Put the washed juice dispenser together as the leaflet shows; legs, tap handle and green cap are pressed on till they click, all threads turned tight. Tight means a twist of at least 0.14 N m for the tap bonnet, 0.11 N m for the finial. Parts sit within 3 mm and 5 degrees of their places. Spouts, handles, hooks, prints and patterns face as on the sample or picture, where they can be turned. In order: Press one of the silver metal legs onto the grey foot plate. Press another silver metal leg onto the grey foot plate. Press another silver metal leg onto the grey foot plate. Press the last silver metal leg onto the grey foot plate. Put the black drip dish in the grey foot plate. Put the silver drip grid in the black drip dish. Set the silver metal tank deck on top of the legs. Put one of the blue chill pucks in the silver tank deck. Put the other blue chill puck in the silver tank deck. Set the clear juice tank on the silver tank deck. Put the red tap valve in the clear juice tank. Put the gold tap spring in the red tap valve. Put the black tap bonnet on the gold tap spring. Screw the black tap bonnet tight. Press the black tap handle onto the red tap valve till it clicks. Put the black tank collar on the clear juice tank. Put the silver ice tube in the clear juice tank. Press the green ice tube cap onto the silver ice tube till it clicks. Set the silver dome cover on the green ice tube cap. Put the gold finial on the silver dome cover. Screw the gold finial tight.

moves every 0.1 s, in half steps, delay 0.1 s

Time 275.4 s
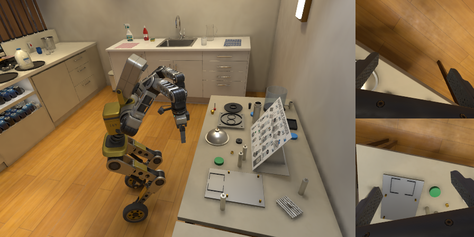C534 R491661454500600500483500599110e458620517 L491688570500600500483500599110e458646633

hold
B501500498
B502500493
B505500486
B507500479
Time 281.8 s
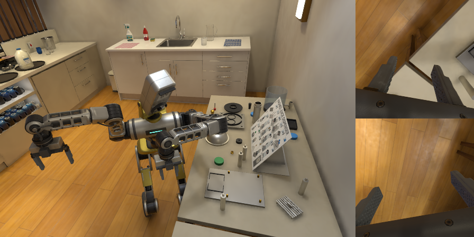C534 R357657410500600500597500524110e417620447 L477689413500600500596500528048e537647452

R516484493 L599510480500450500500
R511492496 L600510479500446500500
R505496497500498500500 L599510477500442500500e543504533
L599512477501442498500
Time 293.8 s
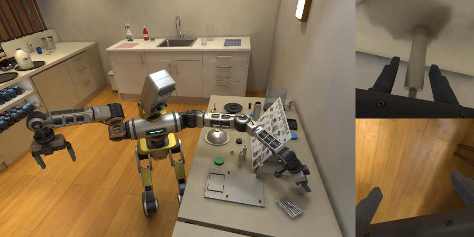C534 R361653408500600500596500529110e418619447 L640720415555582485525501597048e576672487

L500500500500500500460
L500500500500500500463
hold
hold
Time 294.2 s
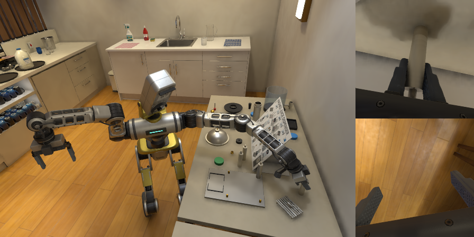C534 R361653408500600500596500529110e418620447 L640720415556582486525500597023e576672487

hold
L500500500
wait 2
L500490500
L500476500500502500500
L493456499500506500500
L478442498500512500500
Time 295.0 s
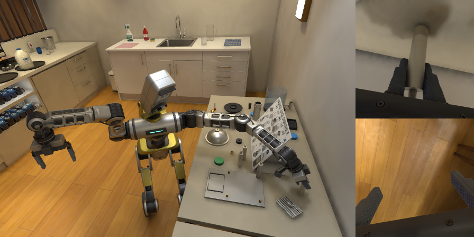C534 R361653408500600500596500529110e418620447 L640718415556582486525500597023e576671487

L446450497500528500500e513480550
L413466496500546500500
L397484496500556503500
L397494493500562503500
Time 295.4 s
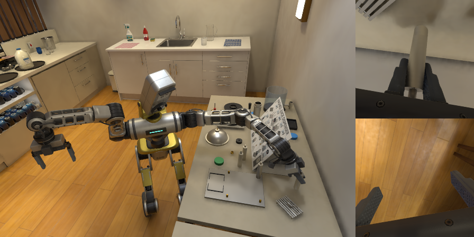C534 R361653408500600500596500529110e418619447 L629708414552581474545500589023e579668497

L400498493500564500500
L400500496500564500500
L399502494502560501500
L400504496502554501500
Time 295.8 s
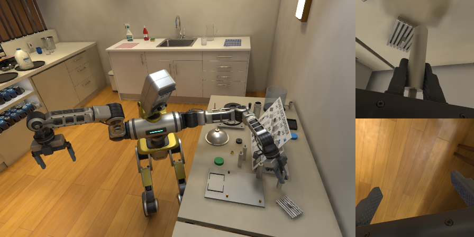C534 R361653408500600500596500529110e418619447 L606707413534582454581500559023e580671510

L414502497499542502500
L433502499499530502500
L453502500500518500500
L472500500500508500500
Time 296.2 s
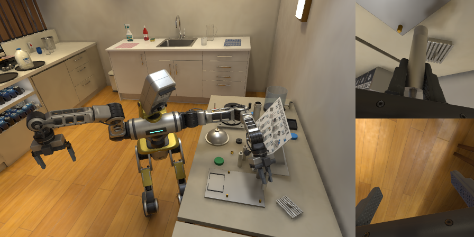C534 R361653408500600500596500529110e418619447 L588707413518582445595500530023e581673514

hold
hold
hold
L499502492
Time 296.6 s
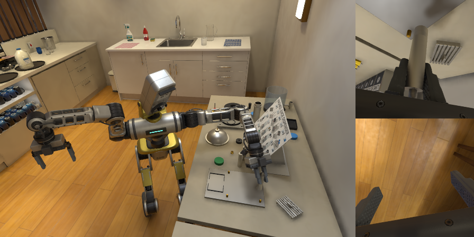C534 R361653408500600500596500529110e418619447 L584707413516582444596500527023e581673514

L495502481
L494506467
L493508455e497484456
L494514454e496482455
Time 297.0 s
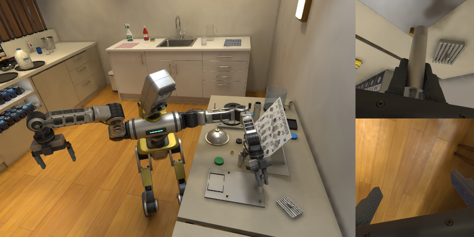C534 R361653408500600500596500529110e418619447 L584708409516582445596500527023e580672510

L495516462
L497520479
L498520493
L500520500
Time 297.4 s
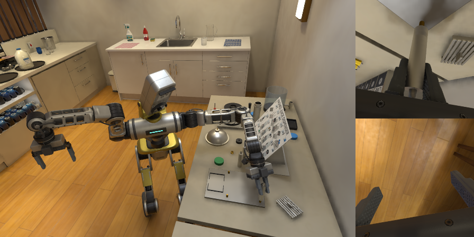C534 R361653408500600500596500529110e418619447 L582712401516582445596500527023e580670503

L500518500
L500518500
L500518500
L500518500
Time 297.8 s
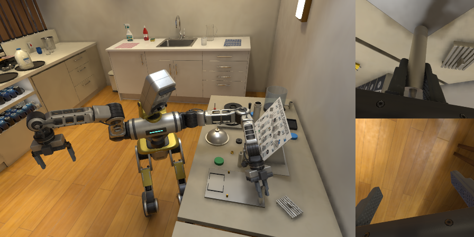C534 R361653408500600500596500529110e418619447 L582716400516582445596500527023e580671503

L499522502
L500528500
L500530500
L500532500
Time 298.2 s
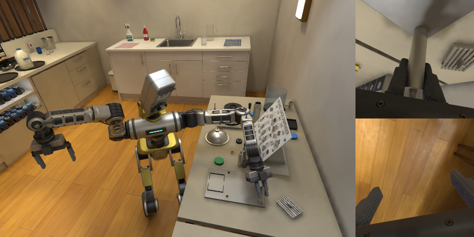C534 R361653408500600500596500529110e418619447 L582717400516581444596500527023e580671503

hold
hold
L500524500
L500516500
L499508502
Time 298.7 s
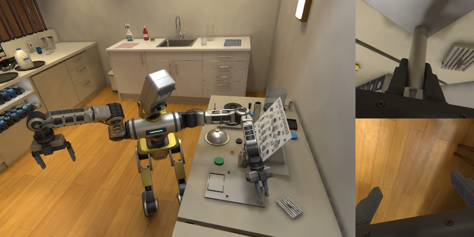C534 R361654408500600500596500529110e418619447 L582717400516581444596500527023e580671503

L499504502503500503519
L499502502
hold
hold
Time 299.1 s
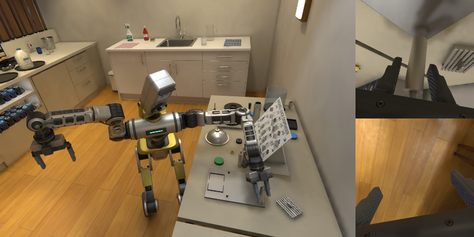C534 R361653408500600500596500529110e418620447 L582717400515582445596501527042e580671503

L500498500
L499492504
L497484510
L494470521
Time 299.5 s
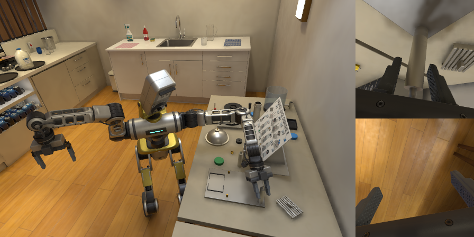C534 R361653408500600500596500529110e418619447 L582716401515582445596500527042e580671503

L492458529
L491448536
L490444538503500500500
L485448534509498502500
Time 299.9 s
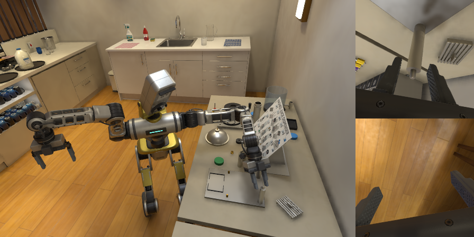C534 R361653408500600500596500529110e418619447 L580706408515582445596500527042e580671509

L480456528517494504500
L476468517523492506500
L476482507524492509506
L480492502518494507500
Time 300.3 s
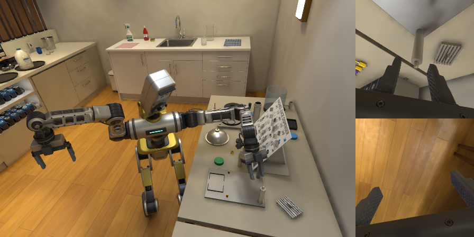C534 R361653408500600500596500529110e418619447 L576697413514589457595500531044e580668507

L486494499510498503500e494478479
L493496499e496486492
hold
hold
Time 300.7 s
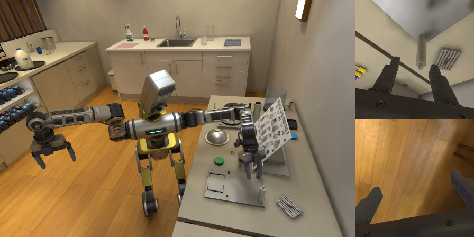C534 R361653408500600500596500529110e418620447 L573696413513592463594500533048e579664502

hold
hold
R500492500e499488502 L500494500e500492497
R500480500e499476502 L500480500e500478497
R500466500e499464502 L499466502e500466497
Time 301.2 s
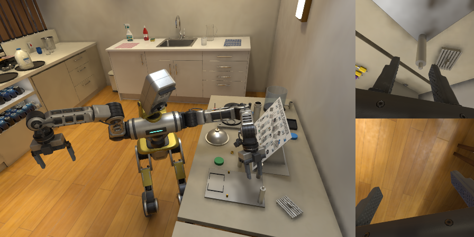C534 R361652408500600500596500529110e418619448 L573695413513592463594500533048e579664502

R500456500e497458500 L500454500e500458497
R500448500e497456500 L500448500e498454496
R500452500e497458500 L500452500e500456497
R500458500e498460499 L500458500e500458497
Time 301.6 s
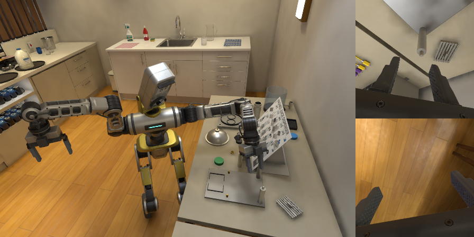C534 R361642408500600500596500529110e417610448 L573685413513592463594500533048e579655502

R500462500e500460500 L500462500e500460497
R500464500e500460500 L500462500e501460498
R500462500e500460500 L500462500e500460500
R500460500e500460500 L500462500e500460500
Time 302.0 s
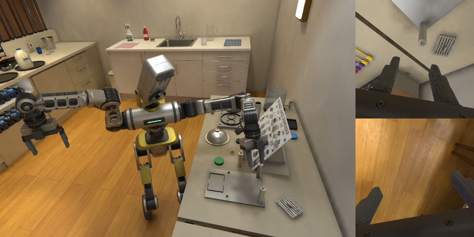C534 R361633408500600500596500529110e417601448 L573676413513592463594500533048e579646502

R500460500e500460500 L500460500e500460497
R500462500e501460498 L500462500e500460497
R500470500e504462498 L500470500e500462500
R500484500e504474498 L500484500e502476501
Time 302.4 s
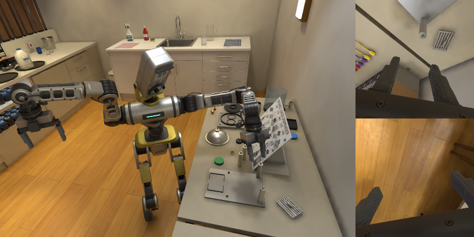C534 R361624408500600500596500529110e417592448 L573667413513592463594500533048e579637502

hold
hold
R500500500 L500500500
hold
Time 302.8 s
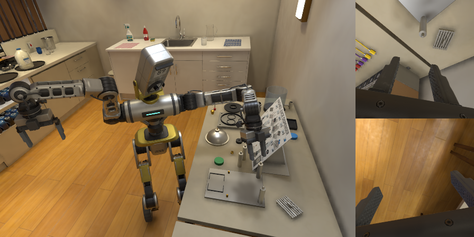C534 R361623408500600500596500529110e418589448 L573666413513592463594500533048e579634502

hold
B500500496
B500500487
B500500474
R497500500 L498498499 B500500460
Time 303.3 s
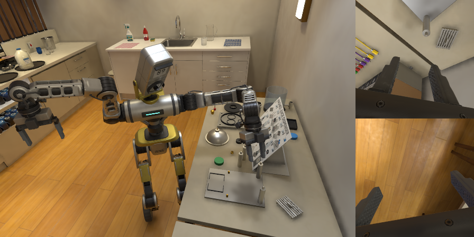C534 R359623410500600500596500527110e417589448 L571666410512592463595500530048e579634500

L497498498 B500500449
B500500440
R499500502500502500500 L498500499 B500500433
B500500428
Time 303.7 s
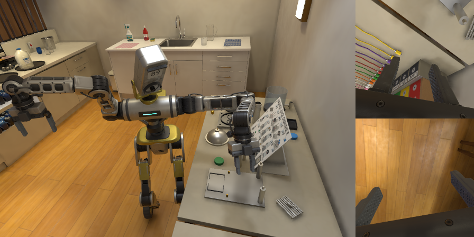C534 R342623427500600500599500510110e407589454 L552666391505592461599500514048e575634481

B500500426
B500500427
L500500500 B500500430
B500500435
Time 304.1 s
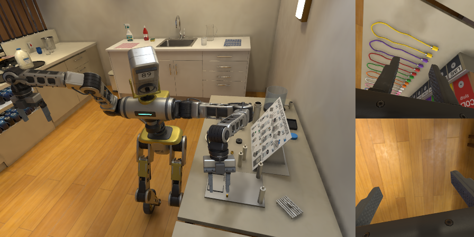C534 R326623453500600500599500487110e395589465 L521666371497592461600500492048e564634453

B500500442
B500500452
L502500500 B500500463
R500500498 B500500476
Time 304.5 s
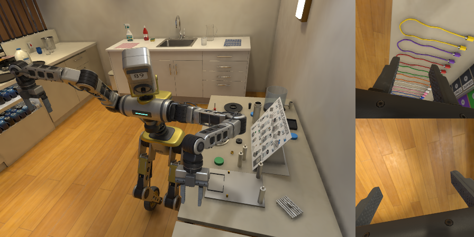C534 R317623474500600500596500471110e387589475 L497666361490592462597500475048e552634433

L504500500 B500500489
R502500496500498500500 L504500502 B495500498
B486500501
L502498502500498500500 B474500501
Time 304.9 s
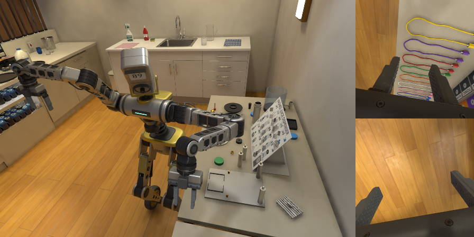C534 R317624479500600500595500469110e386589479 L493667361489592463596500472048e549634430

B463500500
L500498502500500500500 B453500500
L500498502 B446500500
B440500500
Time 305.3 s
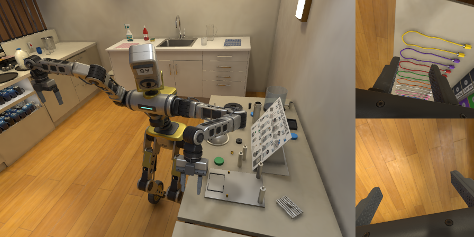C534 R324623495500600500595500469110e392589492 L500667377490592463596500473048e555634444

B437500500
B435500500
B436500500
B439500500
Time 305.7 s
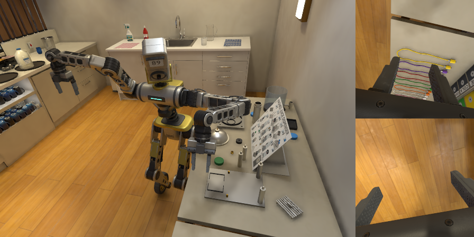C534 R335623521500600500595500469110e403589517 L512666403490592463596500473048e566634469

B445500501
B452500501
R498500498 B460500500
B470500500
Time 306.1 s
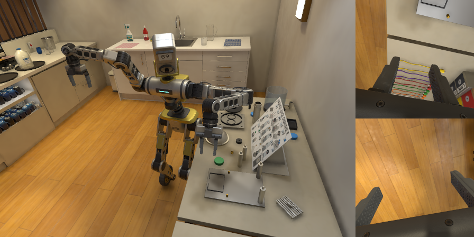C534 R345623542500600500595500469110e413589540 L521666425490592463596500473048e576634492

B482500500
B493500501
B500500508
B501500523
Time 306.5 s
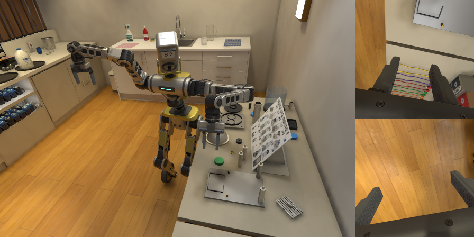C534 R348623548500600500595500469110e417589549 L525666431490592463596500473048e580634500

R502500498 L502500500 B500500539
L506500503 B500500552
B500500561
R500500498 B499500567
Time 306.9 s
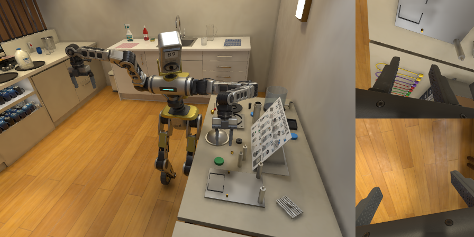C534 R353623531500600500598500482110e421589541 L544666438495592462599500486048e588634511

B499500569
B500500566
L500500500 B500500558
B500500548
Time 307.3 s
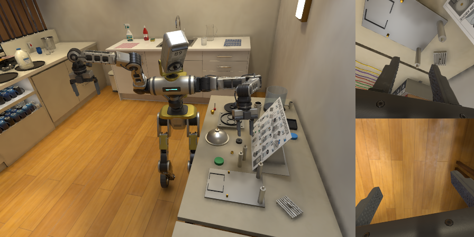C534 R367623506500600500600500502110e431589530 L573666454502592461600500507048e601634535

B500500534
L498500499 B500500518
R497500501 L497500496
L496500498
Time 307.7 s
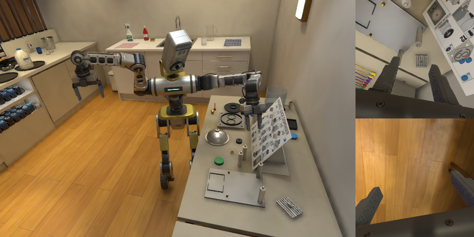C534 R375623496500600500599500511110e437589525 L584666463506592462599500515048e606634549

L498500499
R500500500
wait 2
L495508502502500501500
L491518504504498500500
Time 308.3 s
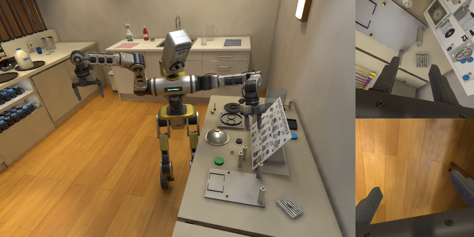C534 R374623497500600500599500511110e437589525 L583666462506592462599500515048e605634548

L485536506509498500500
L480554507514496503500
L476576510525492504500
L473588512533490507500
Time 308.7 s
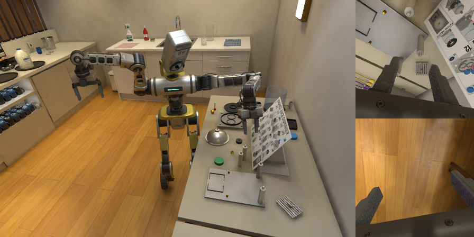C534 R374623497500600500599500511110e437589525 L580674463505595468599500517048e605635546

L472588514535490507500
L476580514530490507500
L481566510522492505500
L485552506513496505500e490506481
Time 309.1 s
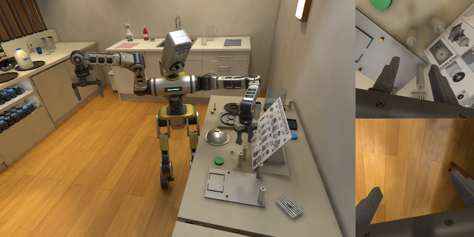C534 R374623497500600500599500511110e437589525 L574693466502600493597500524048e601637537

L491534504507498504500
L496520503
L500510500
L500502500501500498500
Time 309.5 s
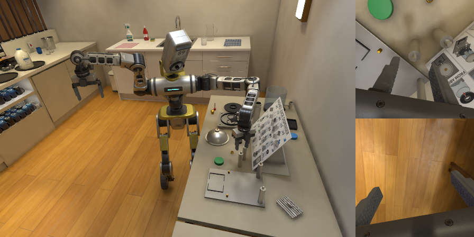C534 R374623497500600500599500511110e437589525 L572701467500600500596501527048e599639534

hold
L501498498500500500500
hold
L500502500
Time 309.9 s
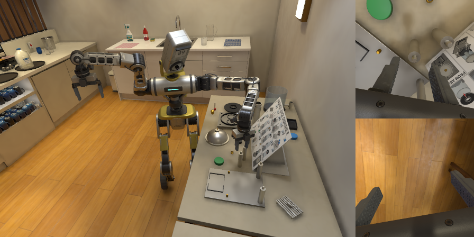C534 R374623497500600500599500511110e437589525 L572701467500600500596500527048e599639534

L500508500
L500518500
L500532500
L500546500
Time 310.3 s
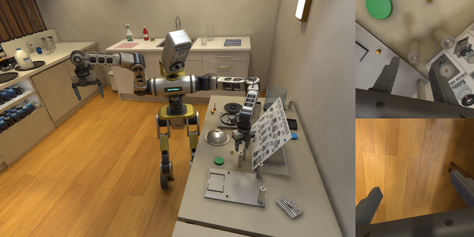C534 R374623497500600500599500511110e437589525 L572703467500600500596500527048e599639534

L500552500
L500552500
L500550500
L500544500
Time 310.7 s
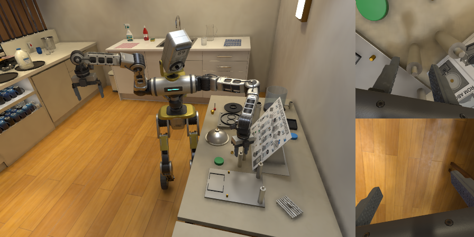C534 R374623497500600500599500511110e437589525 L572714467500600500596500527048e599643532

L500532500
L500518500
L500508500
hold
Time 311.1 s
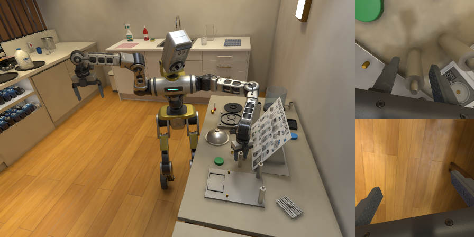C534 R374623497500600500599500511110e437589525 L572721467500600500596500527048e598645531

hold
L500500500500500500460
L500500500500500500460
L500500500500500500460
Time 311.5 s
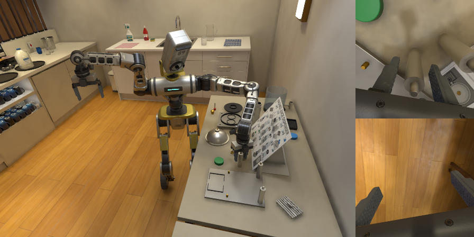C534 R374623497500600500599500511110e437589525 L572722467500600500596500527040e598646531

hold
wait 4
L500492500
L500480500
L498462499
